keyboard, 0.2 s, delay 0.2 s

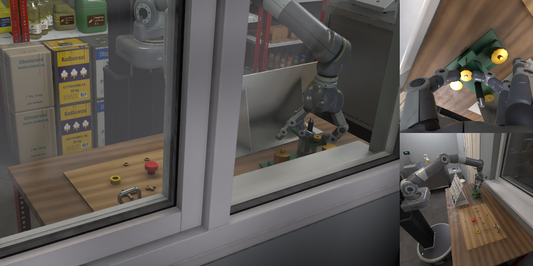R 388 691 1458, 0 100 0, -93 0 38, 21, tips 0 -24 157, 30 107 171, 0 20 160, -30 103 172. Base. Camera 1641, 2 43 90, 100 -6 0

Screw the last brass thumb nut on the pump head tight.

> f1 q11 z5 thumb 0 -3 0 middle 0 4 0
